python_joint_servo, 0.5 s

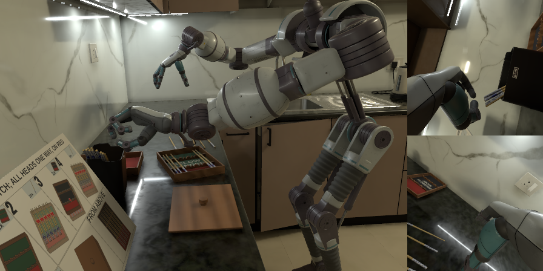R joints 74 65 -40 121 -124 82 -135, 676 -331 1067, 0 0 -100, 100 0 0, 119, tips 21 -14 152, 30 130 154, 6 130 154. L joints 110 62 -112 95 -44 -40 93, 912 425 1019, 84 36 -40, -54 58 -61, 0, tips 24 -44 133, 27 -72 135, 9 -54 93. Torso joints 470. Base. Camera 814 1361 1284, -16 -95 -28, -98 18 -4
right.servo_j([1.288, 1.141, -0.694, 2.111, -2.164, 1.438, -2.364])
right.gripper.move(0.119)
right.move_thumb(0.021, -0.014, 0.152)
right.move_index(0.030, 0.130, 0.154)
right.move_middle(0.006, 0.130, 0.154)
left.servo_j([1.928, 1.089, -1.961, 1.657, -0.762, -0.705, 1.618])
left.gripper.move(0.000)
left.move_thumb(0.024, -0.044, 0.133)
left.move_index(0.027, -0.072, 0.135)
left.move_middle(0.009, -0.054, 0.093)
torso.move(0.470)
base.move(0.000, 0.000, 0.000)

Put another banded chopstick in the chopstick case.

right.servo_j([1.288, 1.140, -0.694, 2.111, -2.165, 1.439, -2.364])
right.move_middle(0.006, 0.130, 0.155)
left.servo_j([1.866, 1.088, -1.929, 1.615, -0.952, -0.712, 1.768])
